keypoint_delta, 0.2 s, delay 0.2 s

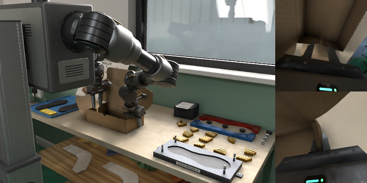R 11 524 1274, 27 89 36, 80 0 -60, 10. L -229 463 1410, 1 100 1, -61 1 -79, 43. Base. Camera 1346, 0 26 97, 100 -1 0

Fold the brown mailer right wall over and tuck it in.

R501519501497500504505499498 L499511503496499493501501501 B500500500
